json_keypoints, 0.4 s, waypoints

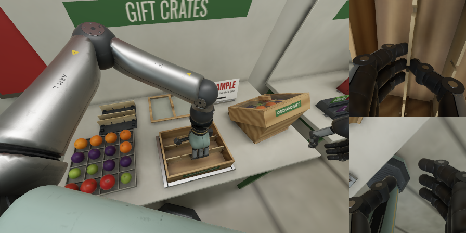R 426 -425 203, -1 0 -100, -26 -97 0, 30, tips 0 -24 144, 23 23 146, 0 23 146, -23 23 146. L 392 -26 67, -13 -5 -99, 89 43 -14, 0, tips 0 9 144, 23 -6 147, 0 -7 146, -23 -7 146. Base. Camera 130 13 608, 63 13 -77, 20 -98 0
{"right": {"points": [427.6, -425.7, 323.5, 432.6, -401.5, 203.5, 419.7, -449.4, 203.5], "thumb": [0.0, -24.4, 144.4], "index": [23.0, 22.8, 146.3], "middle": [0.0, 22.8, 146.3], "ring": [-23.0, 22.8, 146.3]}, "left": {"points": [407.0, -20.3, 185.9, 400.4, -22.1, 65.6, 382.6, -30.6, 68.4], "thumb": [0.0, 9.4, 144.4], "index": [23.0, -6.5, 146.8], "middle": [0.0, -6.9, 146.1], "ring": [-23.0, -7.2, 146.3]}, "base": [0.0, 0.0, 0.000]}

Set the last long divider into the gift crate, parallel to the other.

{"right": {"points": [427.8, -425.4, 323.5, 432.8, -401.2, 203.5, 419.8, -449.3, 203.6], "thumb": [0.0, -24.9, 144.5], "index": [23.0, 23.2, 146.4], "middle": [0.0, 23.2, 146.4], "ring": [-23.0, 23.2, 146.4]}, "left": {"points": [406.9, -19.6, 167.1, 400.6, -21.6, 46.9, 382.8, -30.1, 49.6], "thumb": [0.0, -4.3, 137.8], "index": [23.0, 3.6, 142.6], "middle": [0.0, 0.1, 143.2], "ring": [-23.0, -0.1, 143.4]}, "base": [0.0, 0.1, 0.000]}
